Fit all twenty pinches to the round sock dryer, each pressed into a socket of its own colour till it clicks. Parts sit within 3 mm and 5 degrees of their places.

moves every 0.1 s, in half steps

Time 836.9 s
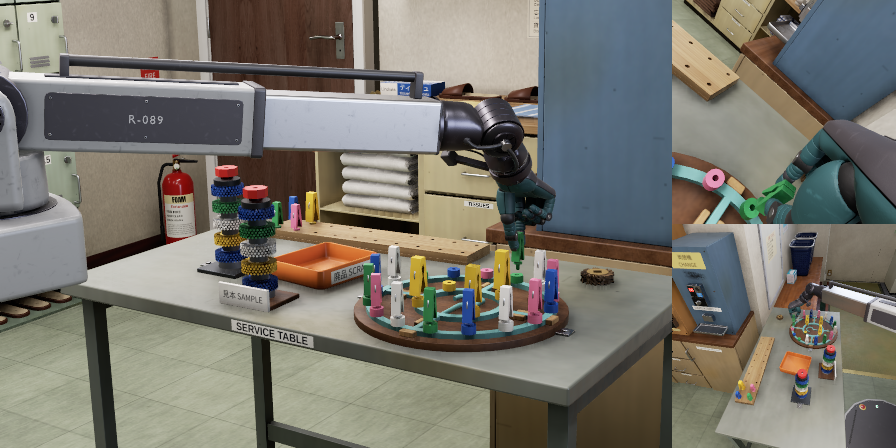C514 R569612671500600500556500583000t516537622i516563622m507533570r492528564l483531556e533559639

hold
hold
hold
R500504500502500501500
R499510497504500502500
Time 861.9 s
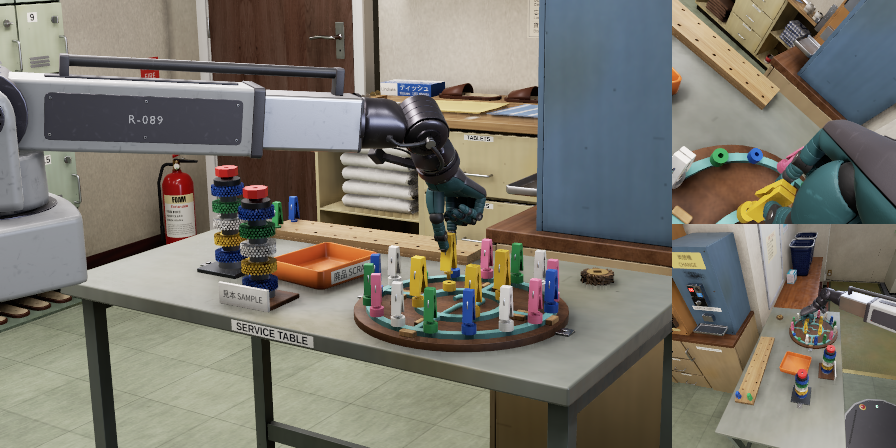C514 R541609664500600500555501583000t516535622i516563622m507532570r492528564l483531557e505556632

hold
hold
R502504501
R504506500503500499500
R504508500
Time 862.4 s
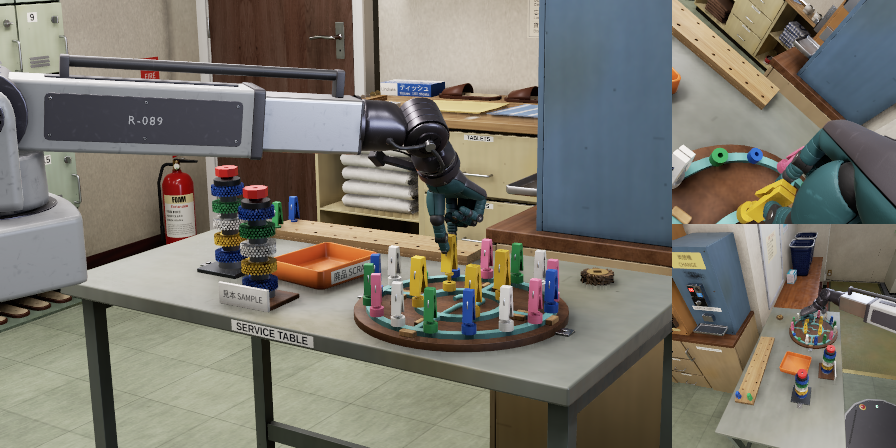C514 R541610664500600501555499583000t516535622i516563622m507532570r492528564l483531557e505556632

R502510501
R499512502
R500512500
R502508501
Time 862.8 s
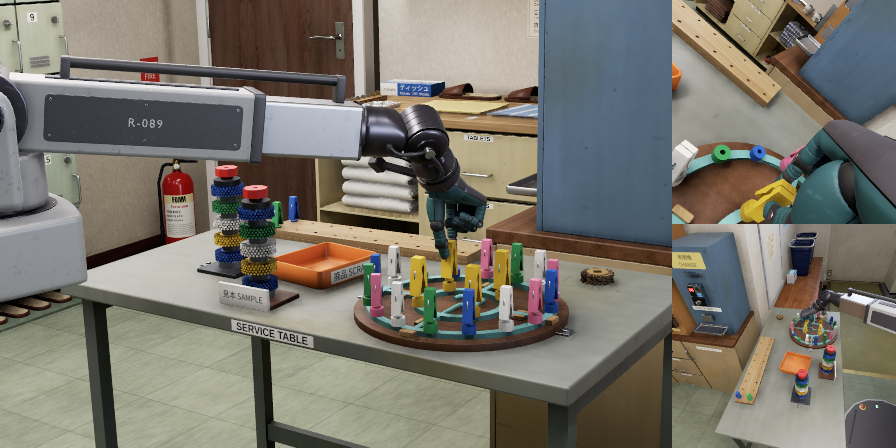C514 R541612664500600501555499583000t516535622i516563622m507532570r492528564l483531557e505559632

hold
hold
R500500500
Rt502517493i501486496m500500501r499501499l501500501
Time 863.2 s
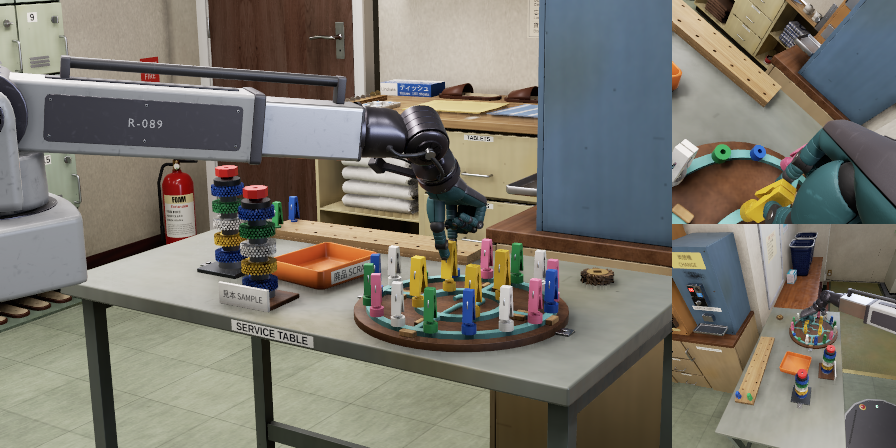C514 R541613664500600501555499583000t516535622i516563622m507532570r492528564l483531557e505559632

R502506501t504529485i504473490m500500502l501500502
R502512501t506538477i507462482
R502520501m500501500l501500501
R502528501i508460481m500500499
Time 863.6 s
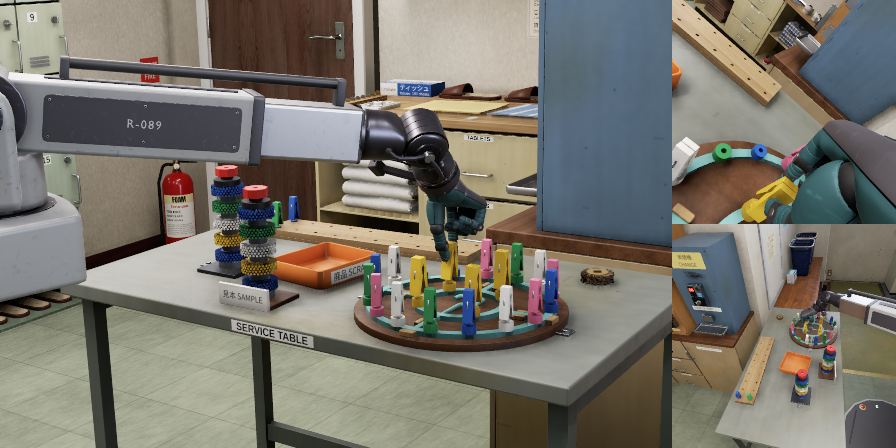C514 R541614664500600501555499583000t516537621i516563622m507533571r492529565l483531557e505560632

R502530501t505537477r500500498
Rm500500499
R503522503
R503514503
